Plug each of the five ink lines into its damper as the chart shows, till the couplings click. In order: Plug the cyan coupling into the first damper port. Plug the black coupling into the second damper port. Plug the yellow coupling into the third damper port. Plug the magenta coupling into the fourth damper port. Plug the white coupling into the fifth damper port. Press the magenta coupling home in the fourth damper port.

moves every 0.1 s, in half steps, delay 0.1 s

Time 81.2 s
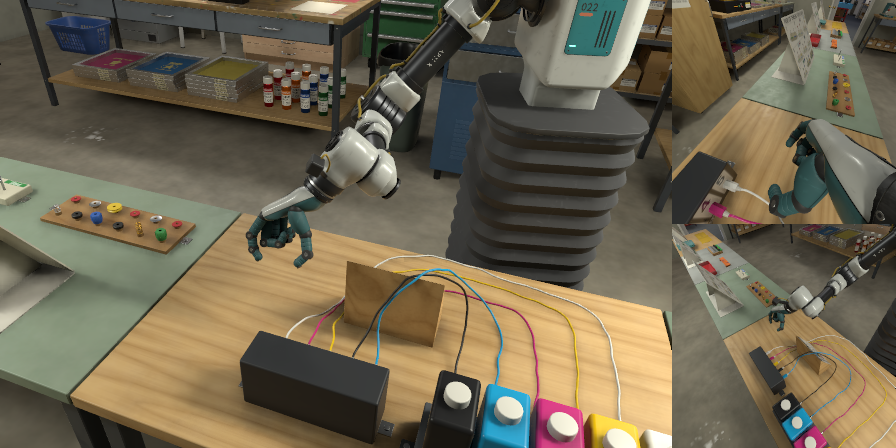C535 R478635417492587452406510533040t515509616i515585617m506544574r490540566l479539560e527604509

hold
hold
hold
hold
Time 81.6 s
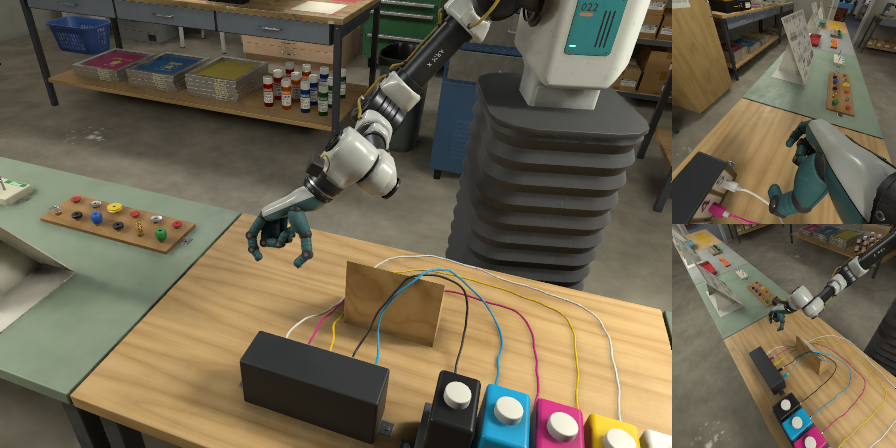C535 R478635417492587452406510533040t515509616i515585617m506544574r490540566l479539560e527604509

done
